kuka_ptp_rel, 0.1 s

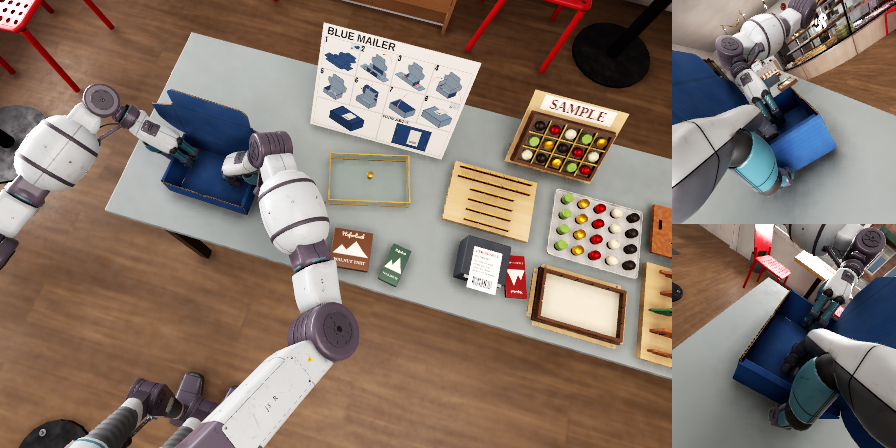R joints 69 27 -58 74 79 -73 -54, 749 -66 829, -2 -12 -99, 4 99 -12, 60, tips 21 17 153, 30 98 154, 6 98 154. L joints 58 25 -31 66 88 -82 -78, 761 143 833, -1 -24 -97, 2 97 -24, 17, tips 22 -40 152, 30 -77 155, 6 -78 154. Torso joints 519. Base. Camera 377 -411 1936, 29 6 -96, 29 -96 2

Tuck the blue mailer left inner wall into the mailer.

R: GRIP(60.9)
L: PTP_REL {A1 0.01, A2 0.05, A3 0.05, A4 -0.12, A5 0.05, A6 -0.07, A7 -0.15}
L: GRIP(0.3)
